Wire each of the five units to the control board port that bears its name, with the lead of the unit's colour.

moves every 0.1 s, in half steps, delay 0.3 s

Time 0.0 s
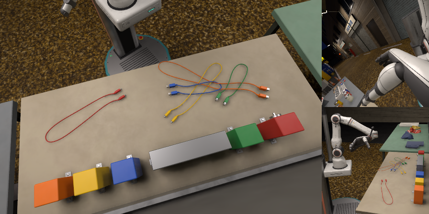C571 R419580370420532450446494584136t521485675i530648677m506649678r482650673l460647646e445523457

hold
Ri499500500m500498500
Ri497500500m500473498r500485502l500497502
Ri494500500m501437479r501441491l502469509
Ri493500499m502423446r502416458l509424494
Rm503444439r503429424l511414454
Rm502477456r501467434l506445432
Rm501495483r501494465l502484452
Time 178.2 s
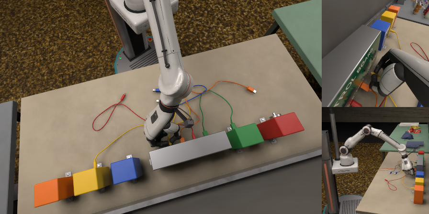C571 R505666267538587470411527464000t527552655i526577656m509564587r486562578l468560571e484555391

R501496502
R501492502
R501490502
R501488502
R503490501
R502494496
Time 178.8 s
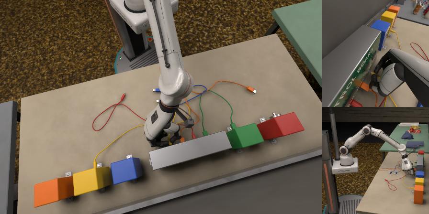C571 R506665267538587470411526464000t527552655i526577656m509564589r486562579l468560572e484555391

R501498494
R502498492
R502496492
Rt501514493i503486491
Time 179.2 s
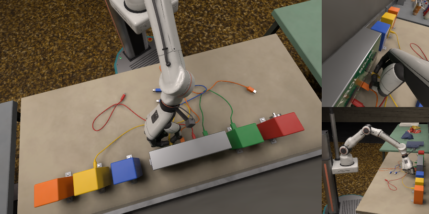C571 R506664266538587470411526464000t527552655i526577656m509564589r486562579l468560572e485555391

Rt502517492i504483490
Rt502519490i504481487
Rt503522488i505478485
Rt503524487i506476484
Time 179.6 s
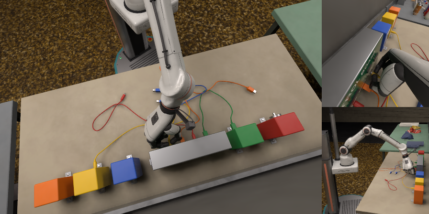C571 R506665266538587470410527464000t526552655i526578657m509564589r486562579l468560572e485556391

Rt503526486i506475483
R503492498
R503490498
R503488498
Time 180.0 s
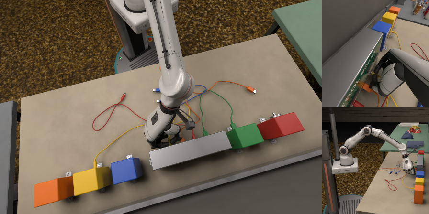C571 R506665266538587470410527464000t526552655i526578657m509564589r486562579l468560572e485556391

hold
R504488495
R503488493
R505490492
hold
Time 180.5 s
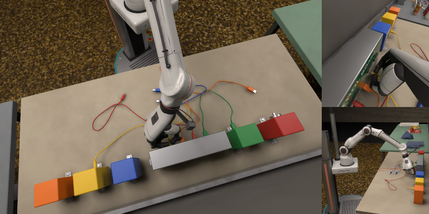C571 R506664266538588470410527464000t526553655i526578657m509564589r486562579l468560572e485556391

R506490491
hold
R505490492
hold
hold
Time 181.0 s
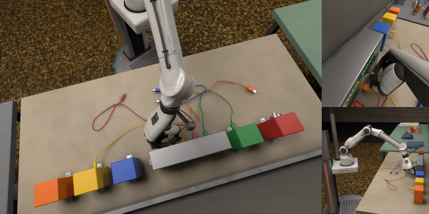C571 R506664265538588470410527464000t525553655i526578657m509564589r486562579l468560572e485556390

hold
hold
R506494494
R506496494
R506498494
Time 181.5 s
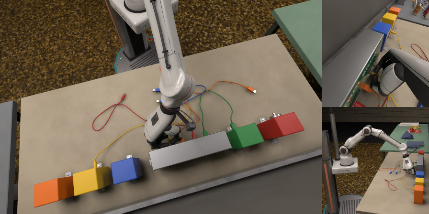C571 R506664265538587470410527464000t525553655i526578657m509564589r486562579l468560572e485556390

R505498492
R506500491
R507500489
R508500486t503525485
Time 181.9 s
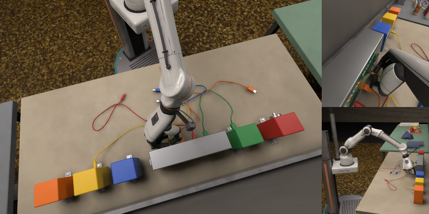C571 R506664265538587470410527464000t525553655i526578657m509564589r486562579l468560572e485556390

R508500486
hold
R509500488
hold
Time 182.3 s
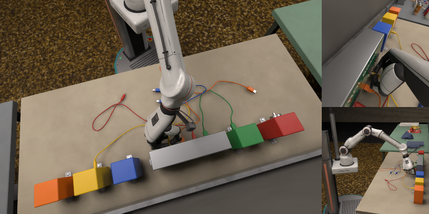C571 R506664264538587469410527464000t524553655i526578657m509564589r486562579l468560572e485557390

hold
R507498493497504499500
R505498497494510499500
R506498499494514499500
R505496497494516499500
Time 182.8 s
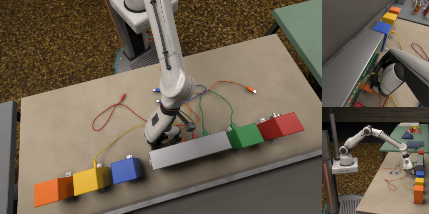C571 R506664264538587469410527465000t524553654i526578657m509564589r486562579l468560572e485557390

R507496496494516499500
R506496494494514499500
R505498490496510500500
R506498487
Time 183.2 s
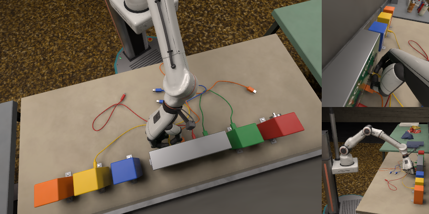C571 R506664264535585461407527474000t523553655i526578657m509564589r486562579l468560572e487557390

R507498484499502498500
R507500484499502498500
R507500481
hold
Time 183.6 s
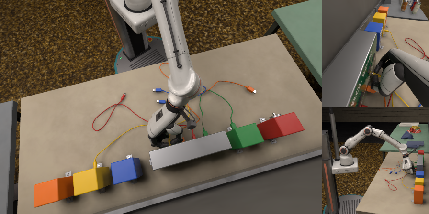C571 R507664264533584457406526479000t522553655i526578657m509564589r486562579l468560572e488557390

hold
R507500484
hold
hold
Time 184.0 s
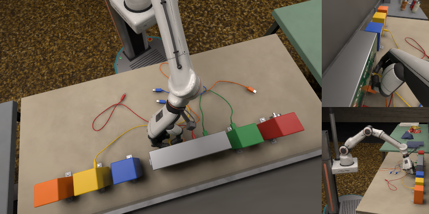C571 R507664263533584457406527480000t520553654i526578657m509564589r486562579l468560572e488558390

R505498490501500502500
R503498493507500503500
R501496494511500503500
R502496496514500503500
R502496496515500505500
R504496495512500504500
R503498493
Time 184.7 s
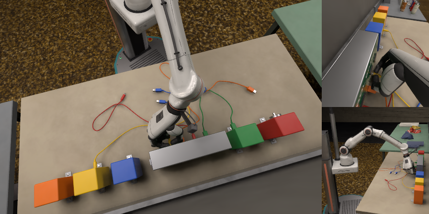C571 R507664264532586461405527481000t520553654i526578657m509564589r486562579l468560572e488559389

R504500491
R505500490
R506502487
R507502484
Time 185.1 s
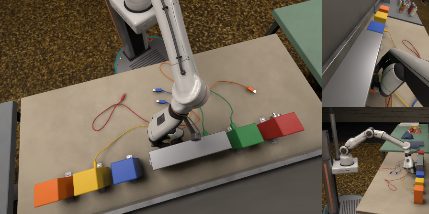C571 R507664264529590468405525484000t521553654i526578657m509564589r486562579l468560572e489563386

R506502482
hold
hold
R503502493t506519490i504480488
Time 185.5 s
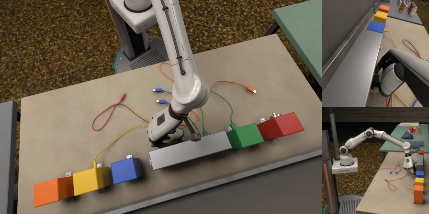C571 R507664264529590468405525484000t520553654i526578657m509564589r486562579l468560572e489564386

R503502501t502507497i501493496
R501502502503498501500t500499500i500501500
hold
Rt500498500i500502500
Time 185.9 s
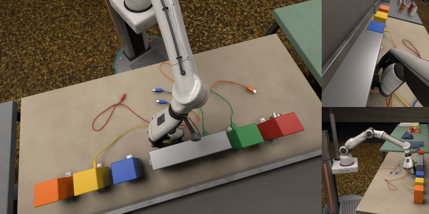C571 R507664264530590467405525484000t520553654i526578657m509564589r486562579l468560572e489563386

R501502502500500500500t500497500i500502500
R500502507496500498500t501494501i499507500m500499502r500499502l500499502
R498502515493498497500t503488503i498512500m500499508
R496500524489496497500t504487503m500499508r500498506l501497507
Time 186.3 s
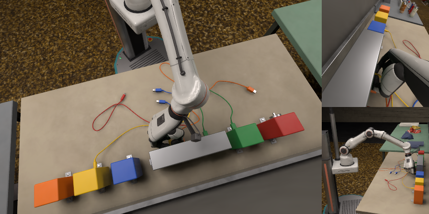C571 R507664264530590468405525483000t519551653i526580657m509564589r486562579l468560572e489563386

R495500529486496497500t504488502i500504500m500500509r500497510l502496506
R496502528488496496500t502492500m500500508l501498507
R497502525491496496500m500499507r499500505l501499505
R497500518492498498500t500498499i500499500m500500503r500500503l500501504
